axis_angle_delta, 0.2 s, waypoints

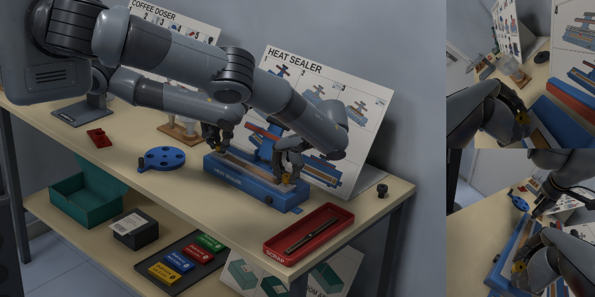R 591 -118 85, 1 -1 -100, -33 94 -1, 16, tips 17 30 123, 25 62 125, 6 63 124, -14 43 56. L 507 99 78, 1 0 -100, 18 -98 0, 16, tips 16 -30 123, 25 -64 124, 6 -61 123, -14 -43 56. Base. Camera -170 -1378 1001, 37 79 -50, 91 -41 2

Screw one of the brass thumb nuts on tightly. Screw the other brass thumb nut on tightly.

right position: 0.0 0.0 -0.8; rotation: 0.46 0.37 0.81 0.1; gripper: 0.2; thumb: 0.3 1.1 -0.3; index: -0.1 -0.8 -0.2; middle: 0.0 -0.5 -0.2; ring: 0.0 -0.1 0.1
left position: 0.0 0.0 0.2; rotation: -0.07 -0.22 -0.97 1.0; gripper: 0.1; thumb: 0.3 -1.9 -0.6; index: -0.1 1.1 -0.3; middle: 0.0 0.5 -0.2; ring: 0.0 0.1 0.1
base: 0.0 0.0 0.0
